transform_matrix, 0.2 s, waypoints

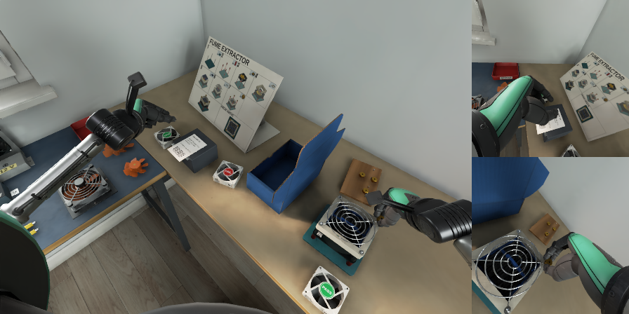R 430 -261 117, 0 1 -100, 99 -15 0, 9, tips 14 34 124, 24 56 125, 6 61 125, -10 43 56, -22 42 51. L 523 334 247, 65 -41 -64, -54 -84 0, 8, tips 15 -31 124, 15 -63 125, 7 -44 74, -10 -40 66, -21 -39 60. Base. Head 15 48. Camera 81 21 651, 64 17 -75, 26 -97 0
right matrix: 0.151 0.989 -0.001 0.430 0.988 -0.151 0.009 -0.261 0.009 -0.002 -1.000 0.117; gripper: 0.009; thumb: 0.014 0.034 0.124; index: 0.024 0.056 0.125; middle: 0.006 0.061 0.125; ring: -0.010 0.043 0.056; little: -0.022 0.042 0.051
left matrix: 0.542 -0.537 0.646 0.523 -0.344 -0.843 -0.412 0.334 0.767 0.001 -0.642 0.247; gripper: 0.008; thumb: 0.015 -0.031 0.124; index: 0.015 -0.063 0.125; middle: 0.007 -0.044 0.074; ring: -0.010 -0.040 0.066; little: -0.021 -0.039 0.060
base: 0.000 0.000 0.000
head: 0.260 0.838

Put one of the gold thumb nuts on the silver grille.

right matrix: 0.906 0.424 0.003 0.432 0.424 -0.906 -0.003 -0.262 0.002 0.004 -1.000 0.117; gripper: 0.000; thumb: 0.016 0.044 0.121; index: 0.022 0.053 0.124; middle: 0.006 0.054 0.122; ring: -0.010 0.044 0.056; little: -0.021 0.042 0.050
left matrix: 0.542 -0.537 0.646 0.524 -0.344 -0.843 -0.412 0.334 0.767 0.001 -0.642 0.247; thumb: 0.015 -0.030 0.124; index: 0.016 -0.062 0.125; ring: -0.010 -0.040 0.065; little: -0.021 -0.039 0.059
head: 0.258 0.838
